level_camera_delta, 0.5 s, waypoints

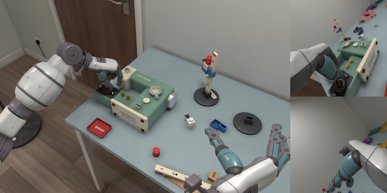R 209 481 337, 12 15 98, 99 -13 -10, 119, tips 21 -14 152, 30 130 154, 6 130 155. L -158 802 844, 17 98 4, -92 18 -34, 4, tips 21 -41 154, 24 -76 155, 9 -54 93. Base. Camera 931, -2 72 69, 100 2 0

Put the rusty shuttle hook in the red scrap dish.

R500500500 L452497530442465477501t500500500i500500500m500500500 B500500500
